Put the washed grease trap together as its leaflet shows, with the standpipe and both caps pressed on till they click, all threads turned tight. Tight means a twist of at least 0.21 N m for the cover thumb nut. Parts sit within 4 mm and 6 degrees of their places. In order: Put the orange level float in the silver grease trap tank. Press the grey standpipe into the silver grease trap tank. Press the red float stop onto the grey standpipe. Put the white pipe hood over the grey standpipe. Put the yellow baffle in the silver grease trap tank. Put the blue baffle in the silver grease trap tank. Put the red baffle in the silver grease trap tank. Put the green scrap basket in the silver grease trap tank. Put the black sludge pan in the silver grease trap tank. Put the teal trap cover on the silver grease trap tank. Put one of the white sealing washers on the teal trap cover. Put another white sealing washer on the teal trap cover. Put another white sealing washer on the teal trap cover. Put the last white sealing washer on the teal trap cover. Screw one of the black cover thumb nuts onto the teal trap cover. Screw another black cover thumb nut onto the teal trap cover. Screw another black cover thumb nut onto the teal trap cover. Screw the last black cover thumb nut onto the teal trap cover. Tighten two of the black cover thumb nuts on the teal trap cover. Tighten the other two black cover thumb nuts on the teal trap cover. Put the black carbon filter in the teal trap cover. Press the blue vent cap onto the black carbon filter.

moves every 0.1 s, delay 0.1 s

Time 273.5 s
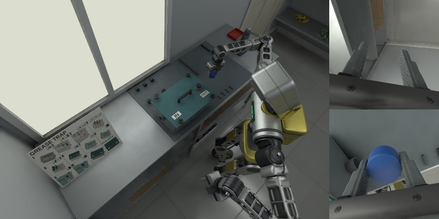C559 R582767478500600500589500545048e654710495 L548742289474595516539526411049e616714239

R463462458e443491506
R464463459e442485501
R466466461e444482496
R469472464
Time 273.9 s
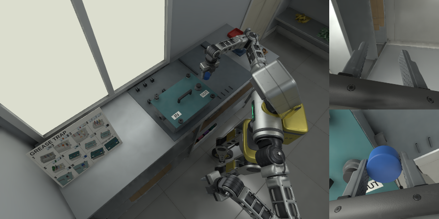C559 R566750460500600500589500545048e630707498 L548742290474595516539526411049e617712239

R473489470
R479506476
R488509486
R495504495
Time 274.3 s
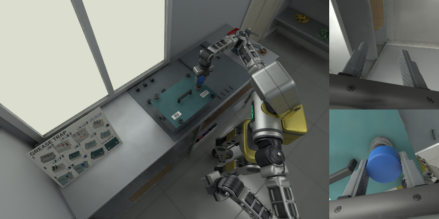C559 R556747448501600500589499545048e611702494 L548742289474595516539526411049e616713239

hold
hold
hold
R500509501
R501518501
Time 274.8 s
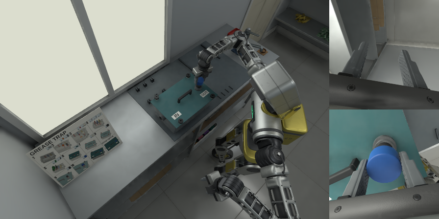C559 R555748448500600500589500545048e610702493 L548742289474595516539526411049e616713239

R501520500
R500516500
R500514500
R500512500
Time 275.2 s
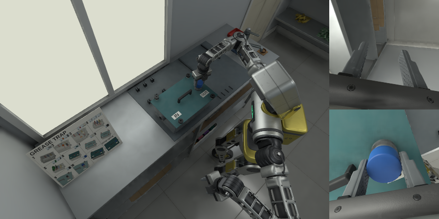C559 R555755448500600500589500545048e610705494 L548742289474595516539526411049e617713239

R500507500
R500502500
hold
hold
R500505500
